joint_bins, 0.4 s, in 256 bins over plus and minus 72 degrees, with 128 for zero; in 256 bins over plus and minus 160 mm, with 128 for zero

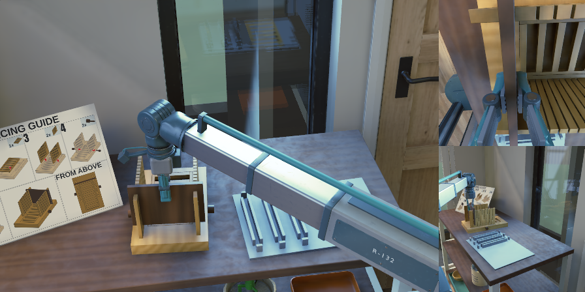R joints 43 98 165 160 0 -98 -38, 621 -528 156, 0 1 -100, -9 -100 -1, 9. Torso joints 649. Base. Camera 591 770 1208, -7 -81 -58, -99 12 -4

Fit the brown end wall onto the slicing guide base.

128 127 128 128 128 129 128 1 128 128 128 128
